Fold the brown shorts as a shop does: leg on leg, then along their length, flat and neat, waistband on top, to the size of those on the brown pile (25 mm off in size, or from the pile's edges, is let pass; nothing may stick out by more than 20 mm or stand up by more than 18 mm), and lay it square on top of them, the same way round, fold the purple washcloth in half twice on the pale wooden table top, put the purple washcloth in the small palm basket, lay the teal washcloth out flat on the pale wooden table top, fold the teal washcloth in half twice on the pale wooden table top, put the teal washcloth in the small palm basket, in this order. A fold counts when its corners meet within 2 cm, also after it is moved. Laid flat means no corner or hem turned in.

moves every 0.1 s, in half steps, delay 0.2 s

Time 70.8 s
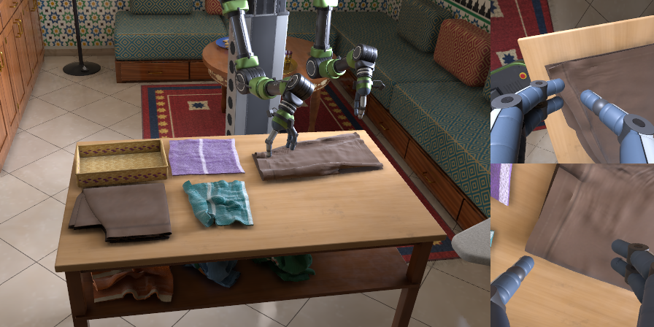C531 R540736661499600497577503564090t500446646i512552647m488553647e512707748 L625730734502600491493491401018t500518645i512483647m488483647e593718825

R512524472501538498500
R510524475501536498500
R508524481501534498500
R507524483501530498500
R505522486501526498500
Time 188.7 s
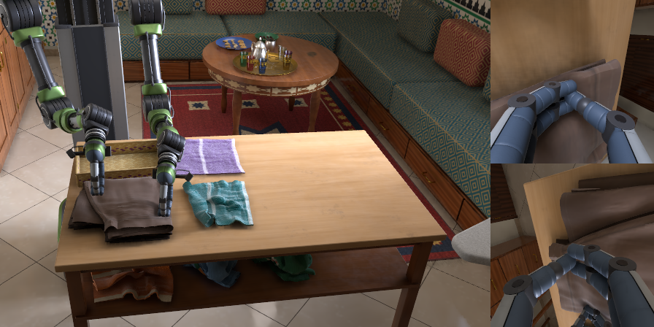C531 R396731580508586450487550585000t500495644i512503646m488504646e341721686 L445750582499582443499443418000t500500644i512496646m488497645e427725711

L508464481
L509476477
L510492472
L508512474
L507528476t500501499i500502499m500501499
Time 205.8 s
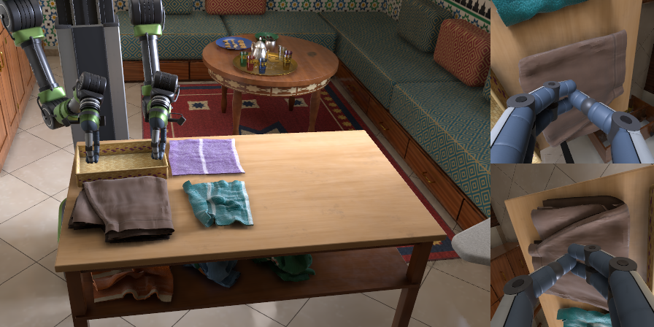C531 R388718603505593463489538592000t500496644i512504646m488504646e340724692 L437718613497593463493462408000t500504644i512496646m488495646e425728716

R524516522506498502500 L505516518506502499500
R527520524509498501500 L505520521507502500500
R529524528510498502500 L505524521510504500500i500501500m500502499
R532530527510498502500i500499500 L504530522511504498500
R532536527510498502500 L504538522511504498500
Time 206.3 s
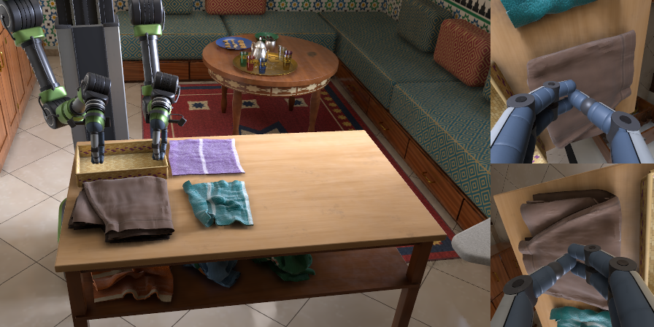C531 R391720607504594467488534593000t500496644i512504646m488504646e341724693 L437720616497594466492466406000t500504644i512495646m488495646e425728718

R532542527513496502500 L504544522513504499500
R529548528513496502500 L505550521513504499500t500499500
R527552524513496502500t500501500 L503554520513504499500
R522558521513498502500 L504556515513504499500
R520560517513498502500 L504560512513504499500
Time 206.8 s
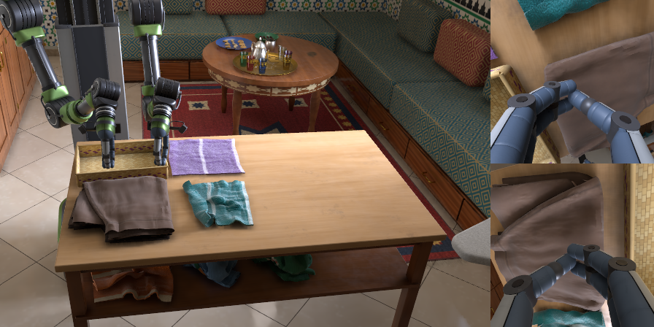C531 R398729614503597476485525596000t500495644i512503646m488504646e343724694 L438729621497597475489475404000t500504644i512496646m488495646e425730721

R515562513513498502500 L503562510513504499500
R513562509513496502500i500501500 L501562508511504498500
R510558507512496501500 L503558507511504498500
R507554505509498501500 L502554504508502499500
R505546503507498500500t500502500i500498500 L503546502507502500500
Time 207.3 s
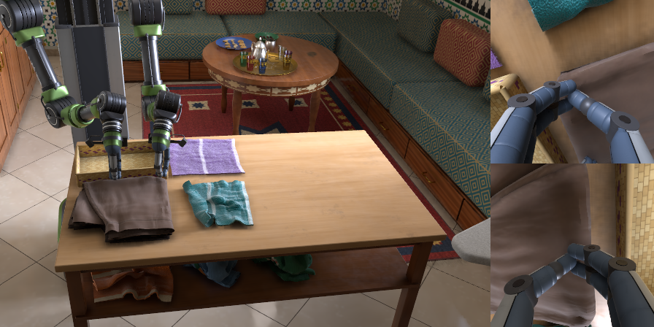C531 R401741617502599485483515597000t500496644i512503646m488504646e342724695 L438741624498599484486484402000t500504644i512496646m488495646e424731724

R504540501507498500500t500507498i500494498m500496498 L502540501506502499500t500495499i500502499m500503499
R503528500t500511495i500491496m500492496 L502526501t500490496i500506497m500507497
Rt500512495i500490496 Lt500488494i500508496m500509496
Lt500489495i500509496
hold
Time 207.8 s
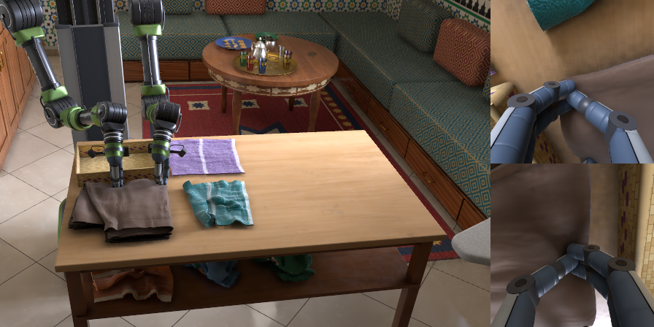C531 R402750618502600491481509598000t500498644i512503646m488504646e341725695 L438750624498599489484489402000t500502644i512496646m488495646e423731725

Ri500490495
Rt500510495 Lt500490495
hold
R501500498i500490496 L503502500
R498486499 L500488500
R495470497 L496470499
R486462495 L488462496
R477462494 L477464494
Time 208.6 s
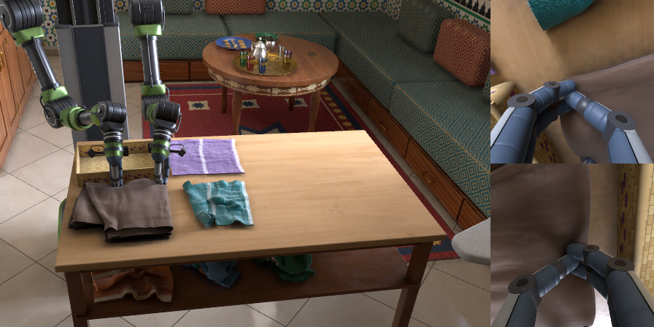C531 R402749618502600491481509598000t500499644i512503647m488504646e341725695 L437749624498599489484489402000t500500644i512496646m488495646e423731725

R466476493 L467476494
R460492494i500490495 L461490492
R462512495 L463512494
R467528494 L469530495
R478542497t500502499i500497498m500498499 L480542498t500497498i500505498m500505498
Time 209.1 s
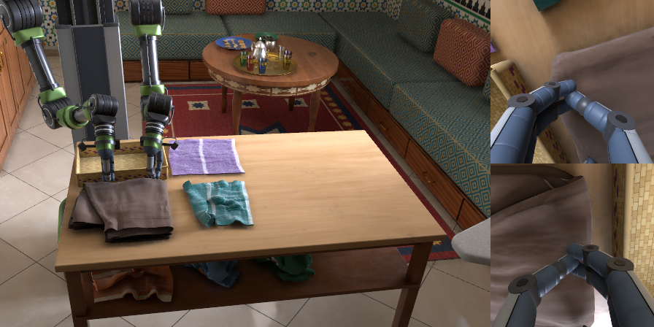C531 R395743616502600491481509598000t500499644i512503647m488504646e339725694 L431743623499599489484489402000t500500644i512496646m488495646e422730722

R488544496 L488544499t500490495i500509496m500509496
R496534499t500511495i500490495m500492496 L496534499
L499520502
hold
Rt500510495
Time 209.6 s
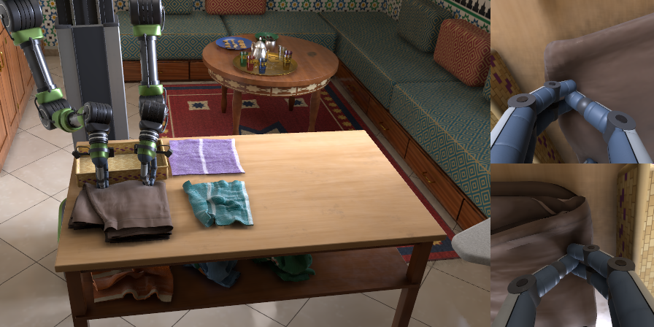C531 R390750615502600491481509598000t500499644i512503646m488504646e335727697 L427750622498599489484489402000t500500644i512496646m488496646e420731724

hold
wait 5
R498488499 L500488500
R494470498 L496472499
R486460495 L485462497
R479462495 L476464496
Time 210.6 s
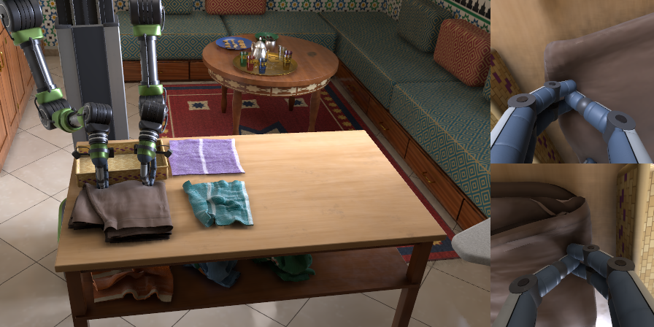C531 R390750615502600491481509598000t500500644i512503646m488504646e335727697 L426750622499599489484489402000t500500644i512496646m488495646e420731725

R469476495 L467474494
R463492494 L463490494
R463512494 L463512494
R467528494t500500499i500497499m500498500 L467530494t500498498i500504498m500504498
R476542496 L478542497
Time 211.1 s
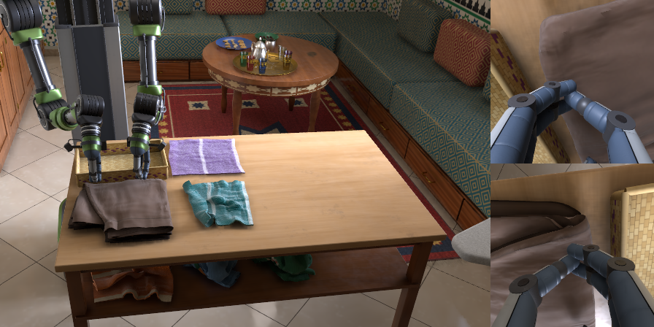C531 R384743614502600491481509598000t500500644i512503646m488504646e334727696 L420743621499599489484489402000t500500644i512496646m488495646e419730721

R487544498t500510495i500489495m500491496 L487544498t500501500i500502499m500502499
R496534499m500491496 L496534499t500491497i500507497m500507497
Lt500488495i500509496m500509496
hold
hold
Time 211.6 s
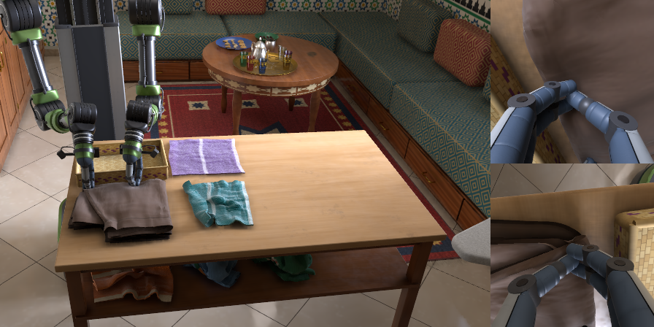C531 R379750613502600491481509598000t500499644i512502646m488504646e329729698 L415750620499599489484489402000t500502644i512496646m488496646e417731723

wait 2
L502506501
R503500500
R503488500497500500500 L502498501
R503474495496500499500 L502490501499500502500
R504466491490498498500 L504478501496500502500
R508466486483498496500 L506470502494500501500
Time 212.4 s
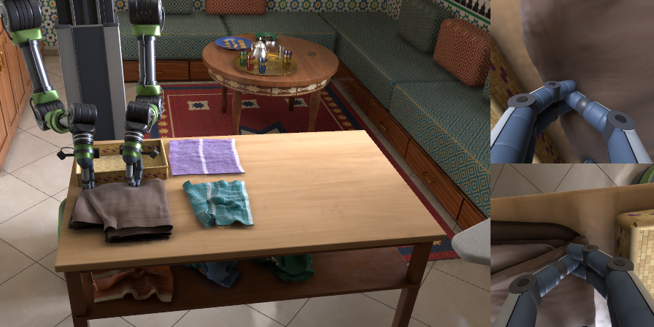C531 R379750613502600491481509598000t500500644i512502646m488504646e329730698 L415750620499599489484489402000t500500644i512496646m488496646e417731724

R508472481475496494500 L509462504492500501500
R512482476470494494500 L512456504492500501500
R512496472466494493500 L518452505492500501500
R512510472466494493500 L524450504492500501500
R512524476469494493500t500498501i500500499m500501500 L528450505492500501500
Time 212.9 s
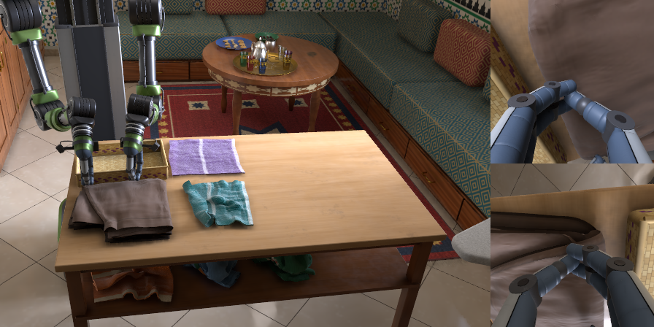C531 R380743609506597477479524595000t500500644i512502646m488504646e329730700 L416743620498599485484484402000t500500644i512496646m488495646e417731723

R510534482475496494500 L533452506490500503500t500500499i500503499m500503499
R506540487482496497500t500497501i500500499 L541452507489500502500
R506542492490498498500t500509495i500491496m500492496 L545454509489500502500t500502500i500501499m500501499
R505530496t500512494i500489495m500491496 L550458508490500500500t500501501i500501500m500501500
R503518500 L552462510492500501500t500501500
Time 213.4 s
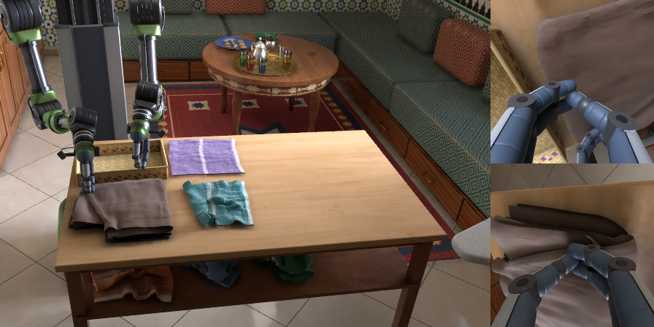C531 R382746604511590458478544587000t500498645i512504646m488505646e324733706 L421732621496598478485478404000t500501644i512496646m488495646e420731722

Rt500510495i500490496 L553468508492500501500
L553472508492500501500t500501500i500500499m500500499
L551478507493500503500m500500499
L547482506494500501500i500500499m500501499
L540486506494500501500
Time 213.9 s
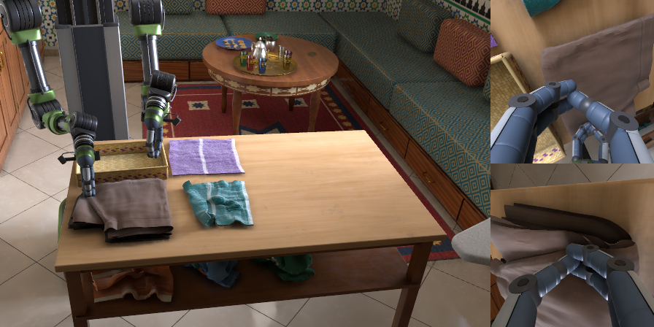C531 R382750603512588455477547585000t500500644i512502646m488504645e322733708 L433722623495595470485469406000t500503644i512496646m488495646e424730722

L533490506
L522494503
Lm500501500
hold
hold
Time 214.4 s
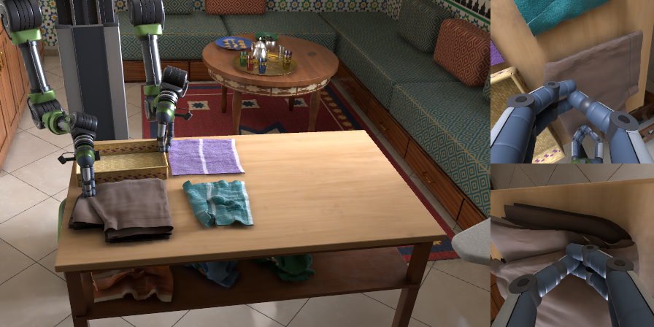C531 R382750603512588455477547585000t500500644i512502646m488504645e322733708 L441718625495594466485466407000t500503644i512496646m488495646e427729721

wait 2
L501506498
L502506497
hold
Lt500501500
hold
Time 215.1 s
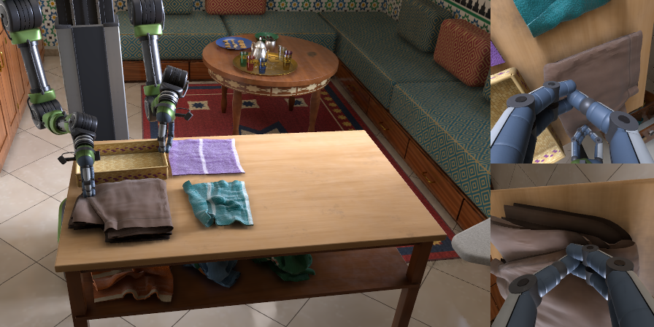C531 R382750603512588455477547585000t500500644i512502646m488504645e322733708 L441718624495594466485466407000t500503644i512496646m488495646e427729721

hold
R504492498499500502500
R505478496
R509468491497500500500
R512466486496500499500
R513472482494500498500
R516482477494500498500
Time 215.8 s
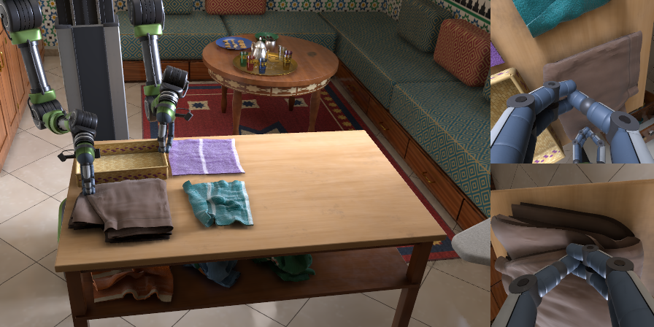C531 R383747602512588454477548585000t500500644i512502646m488504646e323733707 L441718624495594466485466407000t500503644i512496646m488495646e427729721

R517496475494500498500 Li500499500
R517510475494500498500
R515524479494500498500t500499500i500498499m500499500
R513532482494500498500
R511540488i500499499
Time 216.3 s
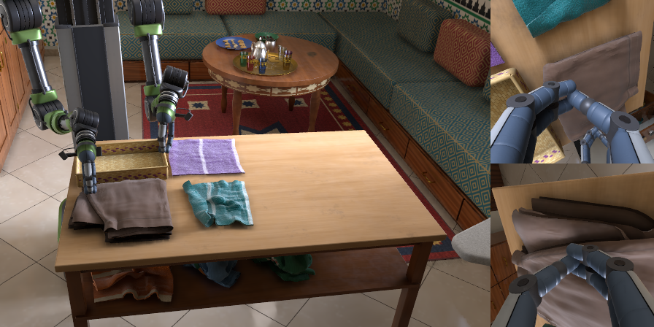C531 R386743597513585450478552583000t500500644i512502646m488504646e326732703 L441718624495594466485466407000t500503644i512495646m488495646e427729721

R507540493t500507497i500493497m500495498
R504530498t500512494i500490495m500492496
Rm500492496
Rt500511495
hold
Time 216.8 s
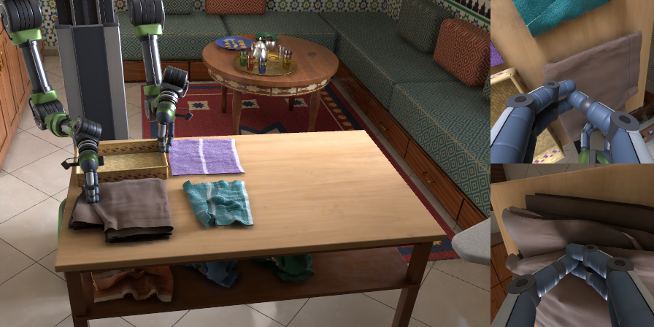C531 R387750594514584447478554581000t500499644i512502646m488503645e326732703 L441718624495594466485466407000t500503644i512495646m488495646e427729721

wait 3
R503506500
R503496500502502501500
R504482501
R505466503504504501500
R504452505506504502500
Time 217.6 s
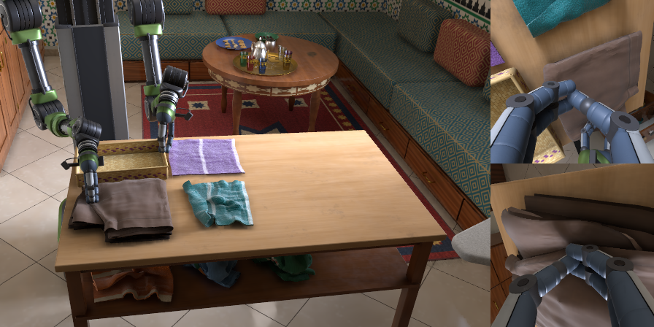C531 R387749594514584448479554581000t500500644i512502646m488503645e326732703 L441718624495594466485466407000t500503644i512495646m488495646e427729721

R505442511510506502500
R504436515510506502500
R507434522510506502500
R506434526512508504500
R507436535512508504500t500498500i500500499m500500501
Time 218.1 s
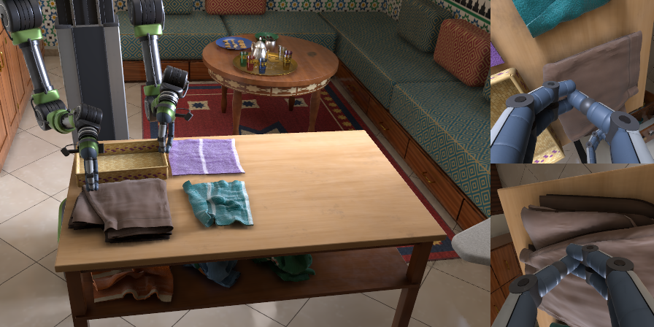C531 R388739596511587452481549585000t500500644i512502646m488504646e330730700 L441718624495594466485466407000t500503644i512495646m488495646e427729721

R508442540512508504500m500500501
R508452545512508504500t500499500i500499499m500499500
R507458546512506501500t500501500i500498499m500498499
R507466546510506502500t500499501i500499500m500500499
R508474545510506502500i500500501
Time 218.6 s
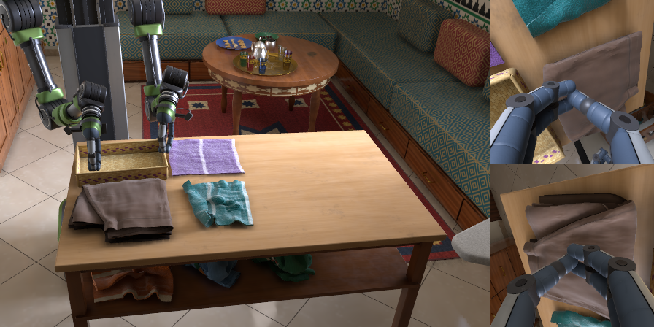C531 R389725604507591459485541590000t500498644i512503646m488504647e336727696 L441718624495594466485466407000t500503644i512495646m488495646e427729721

R507480539t500498500i500501500m500501500
R505486531506504502500
R503494520
Rt500499500i500499500m500499500
R503502502 Li500501500
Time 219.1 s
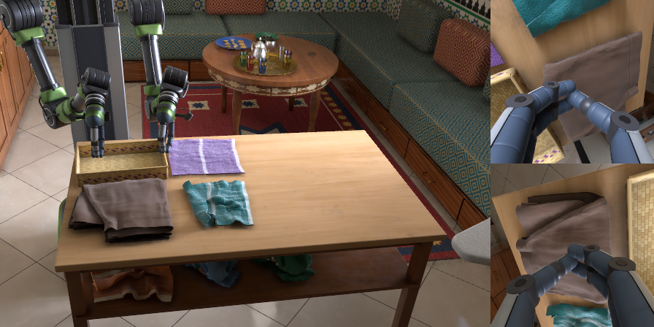C531 R389718614504594465489535593000t500497644i512504646m488505646e339726696 L441718624495594466485466407000t500503644i512495646m488495646e427729721

hold
hold
Ri500501500
Rt500499500
L503502502
Li500499500
Ri500501500m500501500
Rt500499500
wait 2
R507504483 L503504482497500500500
R512506465498500499500 L504506463
R519508445496498499500t500498500 L506510443497498500500i500501500
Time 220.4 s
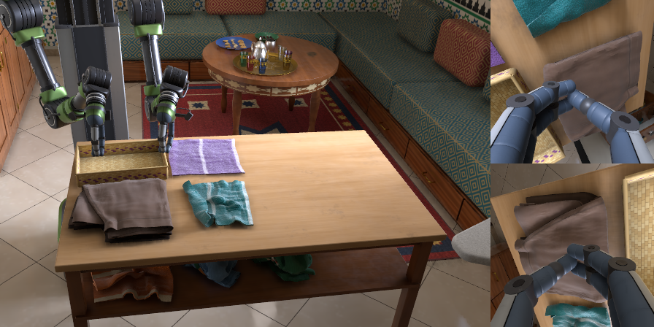C531 R390718614504594466489535593000t500497643i512503646m488504646e340725696 L441718624495594466485466407000t500503644i512495646m488495646e427729721

R523510433i500502500 L507514431497498500500
R528514422494498498500 L506516419494498501500
R529518413494498498500 L506518411493498500500
R532522410491498499500 L508522405492496501500
R531524407491498499500 L507524403490496500500
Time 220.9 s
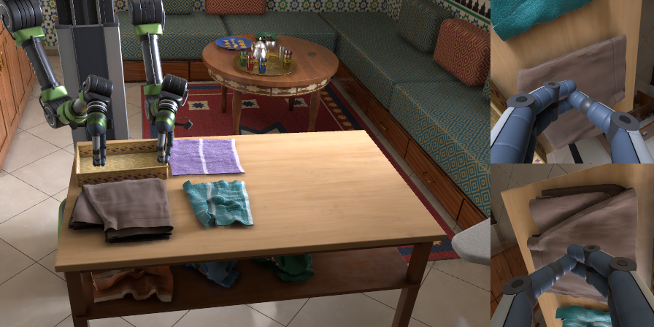C531 R394720600505593463488537592000t500496643i512503645m488504646e343722690 L442720609494593464487463408000t500503644i512496646m488495646e428726715

R531530407491498499500 L507530403490496500500
R529534410491498499500m500499500 L507534407490494500500
R527540416490496498500 L506540414490494500500
R526544425490496498500t500500501i500499500 L506544421490494500500
R523546436490496498500 L507546431490496500500
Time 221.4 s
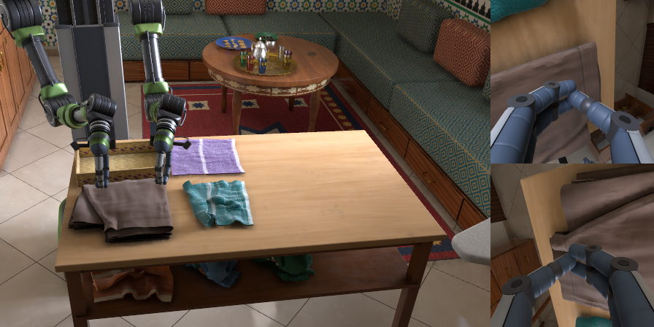C531 R400726579506591458487542590000t500495643i512505646m488504646e347715681 L443726587495591458490458410000t500503644i512496646m488495646e430721704

R520550443490498498500 L505550440490496500500
R518552454490498498500 L504552452490496500500
R515552462491498499500t500501500 L505554462490496500500
R511552474491498499500i500499500 L502552472490496500500
R508550481491498499500 L504550481492496501500
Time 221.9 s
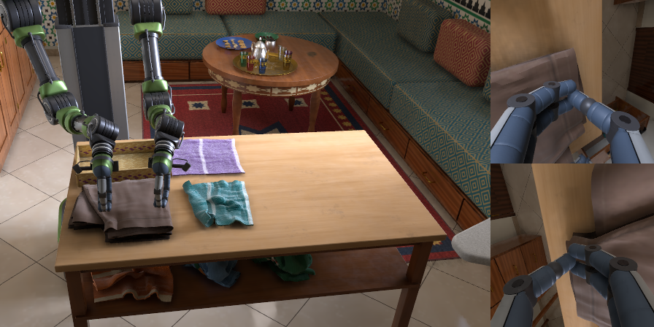C531 R405736565508587452485549586000t500495644i512505646m488504646e348710675 L444737572496588452493452413000t500504644i512496646m488495646e430716698

R506546487 L502546490493496500500
R506542492494498498500 L503542492494496501500
R505536496496498499500i500498499 L502536497494498501500i500499500
R504530501496498499500t500505499i500495499m500498499 L503530500494498501500
R504518501t500510497i500491497m500494497 L503520502t500494498i500503498m500504498
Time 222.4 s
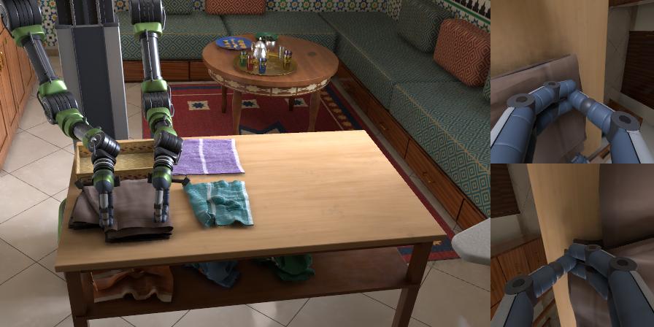C531 R406746561510584447485554583000t500496644i512505646m488504646e349709674 L444747568498585447496447415000t500503644i512496646m488495646e429716697

Rt500513495i500489496m500492496 Lt500489495i500507496m500508496
R504506498i500489495 L504506498t500488495i500508497
R505506493 Li500508497
R505504489 L505504493
R505504489 L505504493
